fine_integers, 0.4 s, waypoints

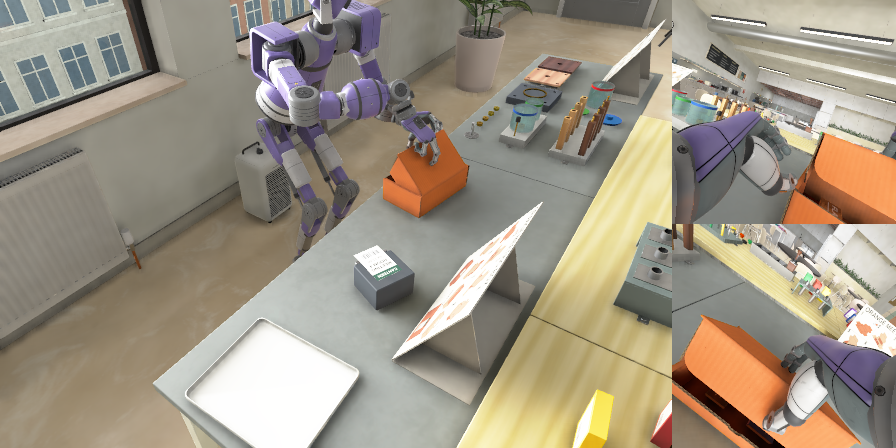R 593 -37 144, -3 0 -100, 100 9 -3, 74, tips 17 3 125, 24 93 126, 7 92 125, -10 40 66. L 509 130 122, 83 -40 -40, -55 -73 -41, 28, tips 15 -25 124, 23 -68 125, 7 -68 125, -10 -40 66. Base. Camera 1370 -1135 925, -58 53 -62, 69 72 -3
59263,-3748,14432,-21015,-23099,314,7411,1662,344,12470,2397,9259,12562,652,9250,12508,-984,4031,6615,50850,13002,12235,-23505,11586,-17122,2765,1521,-2546,12421,2334,-6832,12501,650,-6790,12487,-998,-4024,6570,0,0,0

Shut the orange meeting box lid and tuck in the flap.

58383,-3593,12753,-21802,-23973,-1354,6059,1648,441,12450,2397,9021,12578,649,9231,12511,-983,4031,6626,50234,15363,13809,-22887,15485,-14757,2762,1523,-2481,12431,2337,-6845,12479,648,-6800,12484,-998,-4043,6503,-3,-7,0
